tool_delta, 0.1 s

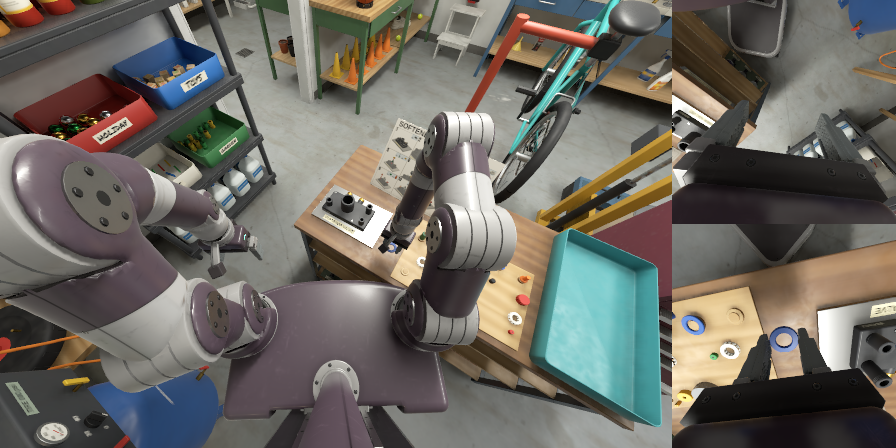R 203 763 325, 0 100 0, -84 0 54, 39. L -256 576 221, 0 100 0, -100 0 -3, 94. Base. Camera 856, 0 88 48, 100 0 0

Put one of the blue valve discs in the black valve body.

R480557480500500500496 L500500500500500500500 B500500500
